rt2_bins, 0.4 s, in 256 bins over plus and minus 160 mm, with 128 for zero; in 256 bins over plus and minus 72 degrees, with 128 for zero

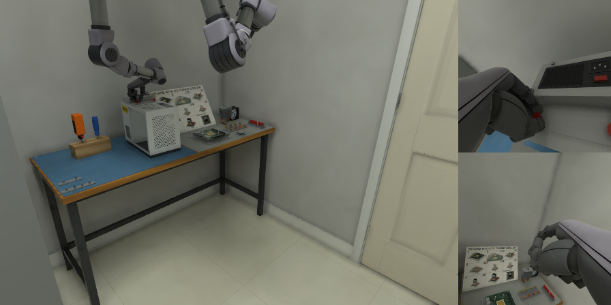R 418 -141 1331, 13 60 -79, 75 46 47, 0, tips 33 78 95, 26 110 121, 5 40 64, -11 38 58, -27 36 55. L 304 412 1026, 5 16 -99, 38 -92 -13, 6, tips 15 -37 124, 21 -58 126, 5 -58 125, -11 -40 61, -27 -38 55. Base. Camera -707 -829 1353, 78 50 -38, 54 -84 1

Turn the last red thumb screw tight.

0 128 128 128 128 128 128 255 128 128 128 128 128 128 128 128 128 128 128 128 128 128 128 128 127 128 126 142 45 255 128 126 127 128 129 128 128 129 127 128 127 126 128 127 126 128 128 128
